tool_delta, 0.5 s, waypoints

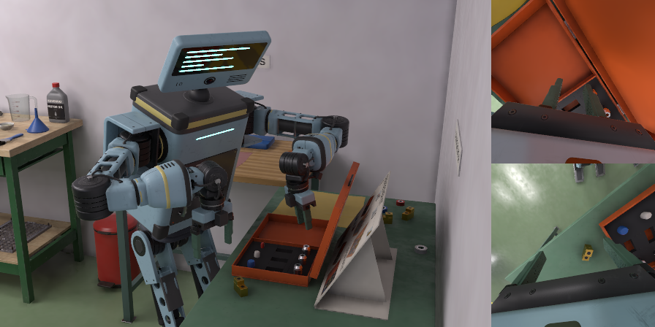R -90 732 1467, 0 100 1, 67 0 74, 110. L 188 765 1702, 19 98 8, 41 0 -91, 40. Base. Camera 1739, 0 32 95, 100 0 0

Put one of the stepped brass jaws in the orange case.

R500500500500500500500 L591391506511478409503 B500500500
